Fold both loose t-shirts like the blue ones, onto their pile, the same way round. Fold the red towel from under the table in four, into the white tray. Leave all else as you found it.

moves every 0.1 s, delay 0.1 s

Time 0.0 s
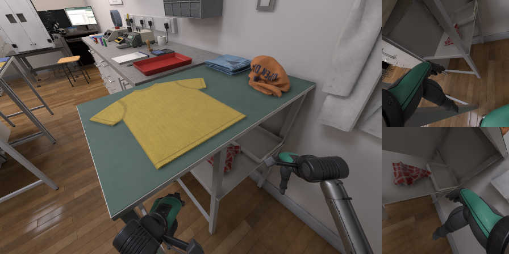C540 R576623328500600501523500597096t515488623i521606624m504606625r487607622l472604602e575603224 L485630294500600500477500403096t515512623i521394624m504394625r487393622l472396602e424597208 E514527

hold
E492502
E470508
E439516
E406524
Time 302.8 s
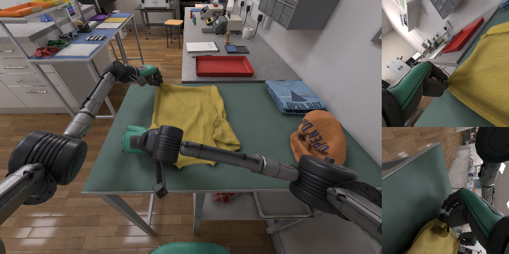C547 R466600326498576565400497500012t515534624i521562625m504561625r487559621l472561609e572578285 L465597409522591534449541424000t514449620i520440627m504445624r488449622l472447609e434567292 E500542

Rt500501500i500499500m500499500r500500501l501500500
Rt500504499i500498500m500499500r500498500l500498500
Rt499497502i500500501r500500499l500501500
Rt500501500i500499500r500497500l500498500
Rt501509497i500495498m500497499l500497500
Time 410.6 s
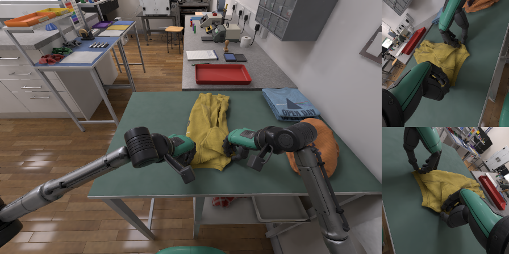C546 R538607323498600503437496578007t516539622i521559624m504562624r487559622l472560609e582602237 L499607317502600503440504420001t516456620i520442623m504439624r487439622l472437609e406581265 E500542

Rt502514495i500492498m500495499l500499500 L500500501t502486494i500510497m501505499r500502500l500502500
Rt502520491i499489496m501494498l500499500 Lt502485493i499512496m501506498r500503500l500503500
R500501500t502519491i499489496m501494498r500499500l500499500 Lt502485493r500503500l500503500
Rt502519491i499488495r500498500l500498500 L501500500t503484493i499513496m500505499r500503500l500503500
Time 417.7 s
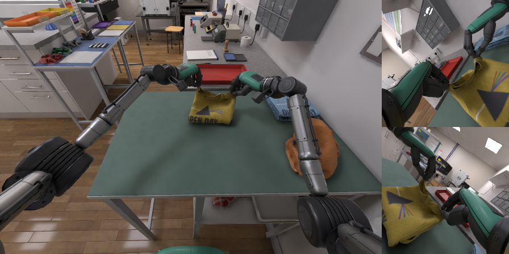C546 R548587387472585544456448573000t516544622i520557625m504555625r487551622l472553609e576591272 L510585396536586536440551439000t512452621i518443626m504448624r487451622l473449609e437569292 E500542

R502511511 L502513514502500499500
R502513510501500501500 L502515512501500499500
R502515508502500501500 L501518510501500499500
R502516508 L501519510
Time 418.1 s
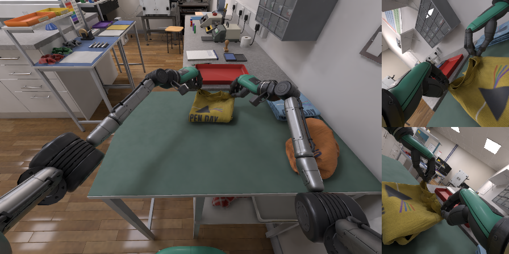C546 R549592391472585545456447572000t516544622i520557625m504555625r487551622l472553609e575590273 L510591401537585538440553440000t512452621i518443626m504448624r487451622l473449609e442569294 E500542

R501515507501501500500 L501518509501500499500
R500509504 L501510506
hold
R500500500 L500499500
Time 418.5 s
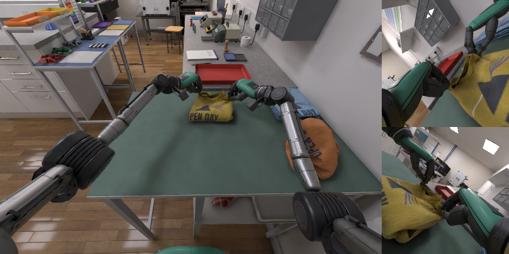C546 R549598393472584547457446572000t516544622i520557625m504555625r487551622l472553609e574590274 L511597404539584539441555441000t512452621i518443626m504448624r487451622l473449609e448567295 E500542

L500500499
hold
hold
R501500504 L500500504
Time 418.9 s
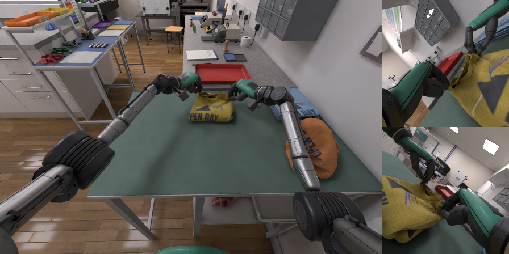C546 R549598394472584547457446572000t516544622i520557625m504555625r487551622l472553609e574590274 L511597404538584539441555441000t512452621i518443626m504448624r487451622l473449609e448568295 E500542

R502500508501500501500 L501501507501499500500
R502500509 L502501508501499499500
R502501509501501500500e503494506 L502502508
R502501509501501500500e505494506 L503501508
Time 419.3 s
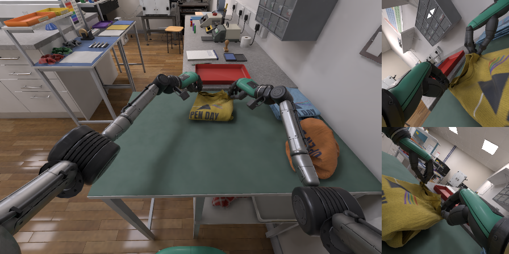C546 R550598397471583547457445571000t516544622i520557625m504555625r487551622l472553609e574588276 L511598407539583540442555441000t512452621i518443626m504448624r487451622l473449609e451565296 E500542

R502502508e504494506 L502502507500499500500
R502503506500501500500e502496504 L501504504
R501505502499501499500 L501505502499499501500
R501506500498500499500 L501506501499500502500
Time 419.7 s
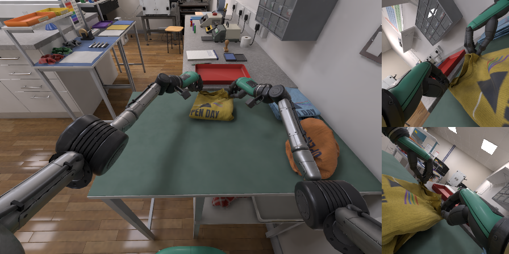C546 R551599400472583548458445572000t516544622i520557625m504555625r487551622l472553609e576585278 L512600409538583540442555440000t512452621i518443626m504448624r487451622l473449609e457560298 E500542

R501505500498500499500 L501505501499500502500
R501503501
L500501500
R499500500
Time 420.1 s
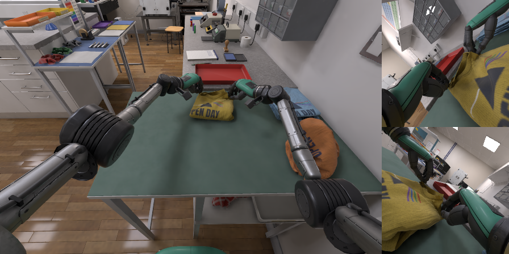C546 R551601400473585546458447573000t516544622i520557625m504555625r487551622l472553609e576585279 L512602410537585539441553439000t512452621i518443626m504448624r487451622l473449609e461554299 E500542

hold
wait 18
Rt503521490i500484494m500494497r500501500 Lt506482491i502517493m500504497r500498500l499499500
Rt501507496i500494497m500501498r500506500l500506500 Lt504496498i503508497m500497499r500492501l499494501
Rt499490501i500505499m500509500r500514501l500510500 Lt503514502i502495499m500493500r500488500l500489500
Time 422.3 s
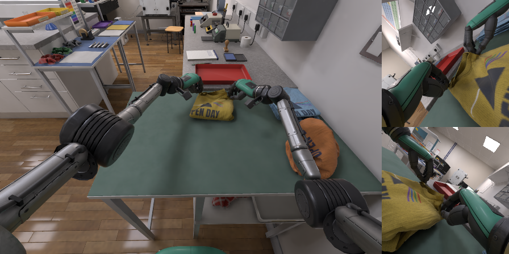C546 R551601400473585546458447573000t516544622i521557625m504555625r487551622l472553609e576585279 L512602410537585539441553439000t512452621i518443626m504448624r487451622l473449609e461554299 E500542

Rt499482502i500510500m500512501r500511500l501513500 Lt501522503i501490500m500488501r500485500l500487500
Rt499480503i500511501m500511502r500508499l500510500 Lt502524503i500488500m500491501l501488500
Rt500489502i500506501m500505501r500505499l500507500 Lt500513502i500493501m500491501r500493500
Rr500504500 Lt500504501l500495500
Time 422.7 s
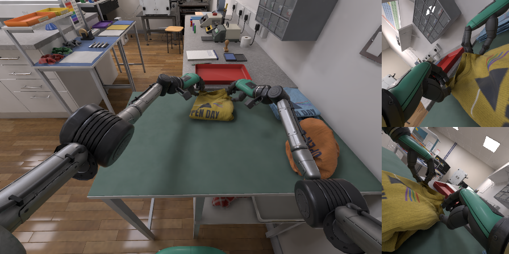C546 R551601400473585546458447573021t515529624i521566625m504566625r487564622l472566609e576585279 L512602410537585539441553439019t515470624i521435625m504438624r487435622l472435610e461554299 E500542

Lt500499500
Rt500501500
Lt500499500
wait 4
R501495500 L497495501
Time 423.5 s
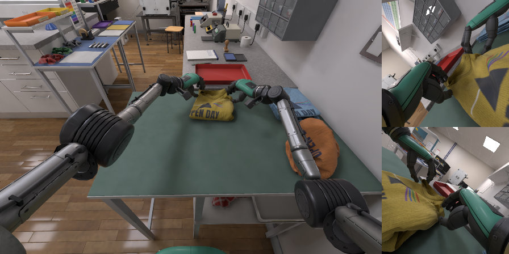C546 R551601400473585546458447573026t515526624i521567626m504567626r487568622l472570609e576585279 L512602410537585539441553439026t515474624i521432626m504432625r487432622l472430610e461554299 E500542

R503486500 L495487499
R505479500 L494481496e469522496
R505475497499501499500 L492480491499500501500
R507473493497502499500 L488477487497498502500
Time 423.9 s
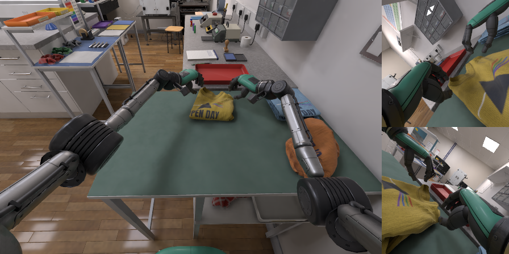C546 R553595400473585546458447573026t515526624i521567626m504567626r487568622l472570609e577584279 L510595409536585539441553439026t515474624i521432626m504432625r487432622l472430610e454560298 E500542

R509473490496503498500 L485475484496497502500
R510473488496503498500 L485474482496497502500
R509475486497503498500 L485476481497497502500
R508481482497503499500 L486482478498497502500e471507490
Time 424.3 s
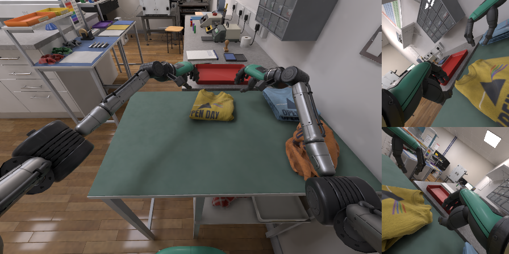C546 R557582395478588542460452578026t515526624i521567626m504567626r487568622l472570609e582583279 L503584401530588536442547433026t515474624i521432626m504432625r487432622l472430610e434563295 E500542

R506487479497503499500 L486486474498497501500
R506489478498503499500 L486487473497497501500
R505488477498503499500 L487487473498497501500
R506488477498503499500 L487488473498497501500
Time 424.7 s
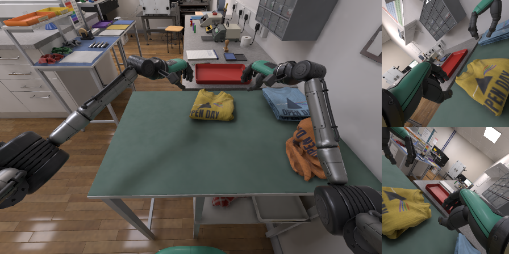C546 R560577386481589541463455581026t515526624i521567626m504567626r487568622l472570609e585585275 L497579391527590535444544430026t515474624i521432626m504432625r487432622l472430610e425565291 E500542

R504490482498502499500 L489490478498498501500
R502495491
hold
L501500501
